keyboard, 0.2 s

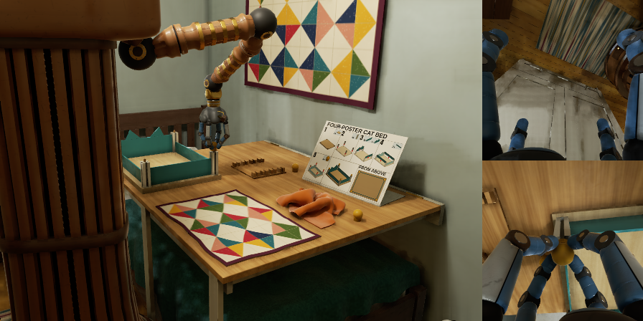R -118 480 1841, 0 100 0, -95 0 31, 28, tips 0 -22 178, 23 1 178, 0 25 178, -24 0 178. L -1023 605 1888, 0 100 0, 98 0 20, 195, tips 0 110 179, 110 0 179, 0 -110 179, -110 0 179. Base. Camera 645, 0 29 96, 100 -2 0

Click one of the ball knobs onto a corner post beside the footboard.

R> d1 f2 x15
